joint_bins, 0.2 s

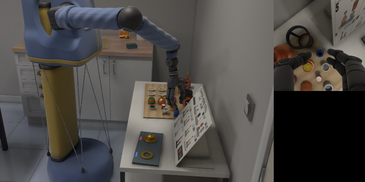R joints 102 25 -125 102 -63 -10 -77, 803 -149 101, 22 -12 -97, -47 -88 1, 48, tips 0 -36 176, 15 35 178, -15 35 178. Torso joints 780. Base. Camera 1087 -1845 994, -28 86 -43, 95 32 2

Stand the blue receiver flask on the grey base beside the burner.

127 128 128 127 130 128 126 81 128 128 128 128 128 128 128 128 128 128 128 128 128
